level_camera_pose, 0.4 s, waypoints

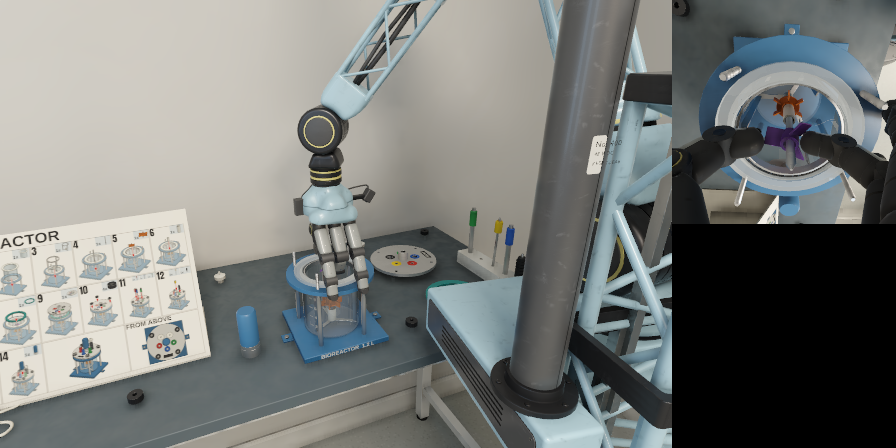R -28 386 752, -1 100 1, 36 1 -93, 32, tips 0 -31 158, 30 100 174, 0 25 160, -30 100 173. Base. Camera 535, -1 37 93, 100 4 0
R493597438499600501536501407032t500500500i500500500m500500500r500500500 B500500500

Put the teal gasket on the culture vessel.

R493597438499600501535501407044t500495500i500522485m500507500r500521486
